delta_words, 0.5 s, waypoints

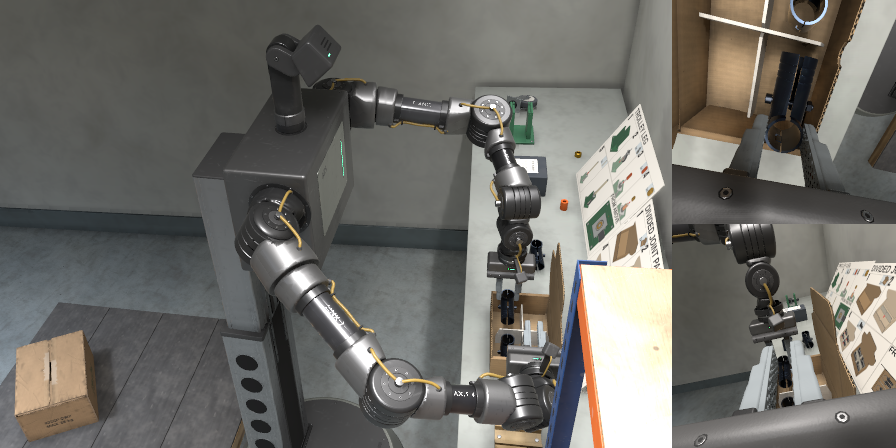R 330 1144 1072, 17 0 99, 99 0 -17, 14. L 335 1298 1333, 0 100 0, -99 0 17, 32. Base. Camera 1394, -5 62 79, 100 7 0

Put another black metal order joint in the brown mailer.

R right 0 L right 1 down 48 away 1 tipaway 0 close 32 B500500500
